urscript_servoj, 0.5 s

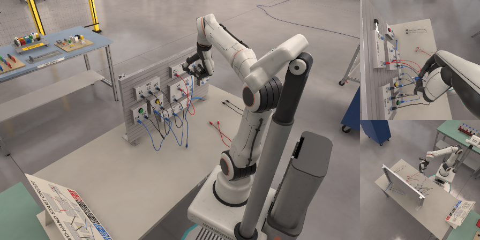R joints 39 -13 99 -30 92 79, 452 -277 472, 65 18 -74, -53 -58 -61, 0, tips 25 52 155, 26 79 157, 9 64 89, -14 61 79, -31 59 72. Torso joints 531. Base. Camera -100 718 1093, 40 -67 -63, -85 -52 1
servoj([0.6774, -0.2328, 1.7355, -0.5168, 1.6065, 1.3855])
rq_move(255)
set_thumb([0.025, 0.052, 0.155])
set_index([0.026, 0.079, 0.157])
set_middle([0.009, 0.064, 0.089])
set_ring([-0.014, 0.061, 0.079])
set_little([-0.031, 0.059, 0.072])
set_torso([0.531])
set_base([0.000, 0.000, 0.0000])

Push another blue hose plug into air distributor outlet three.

servoj([0.9777, -0.0532, 1.6062, -0.3604, 1.5837, 1.1593])
set_thumb([0.025, 0.062, 0.151])
set_index([0.028, 0.069, 0.151])
set_ring([-0.015, 0.061, 0.079])
set_little([-0.030, 0.058, 0.072])
set_base([0.000, 0.000, -0.0001])
